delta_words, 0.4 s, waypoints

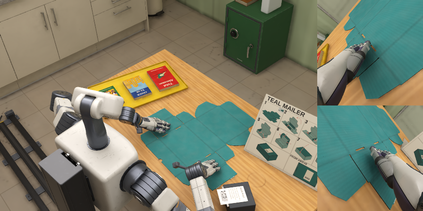R 107 1515 1114, 1 100 2, 47 -2 88, 30, tips 55 104 74, 25 143 98, 3 156 99, -18 145 98, -40 121 88. L -133 1515 1402, 1 100 1, -90 2 -44, 31, tips 56 -104 74, 27 -143 98, 5 -157 98, -17 -145 97, -40 -123 85. Base. Camera 1500, -4 68 73, 100 6 0

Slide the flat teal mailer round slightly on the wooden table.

R left 15 down 4 away 36 tipnear 1 tipleft 1 close 2t500500500i503502497m502497504r500499501l500502497 L left 48 down 4 away 5 tipnear 1 tipleft 1 close 3t500500500i500499499m499506507r500500500 B500500500
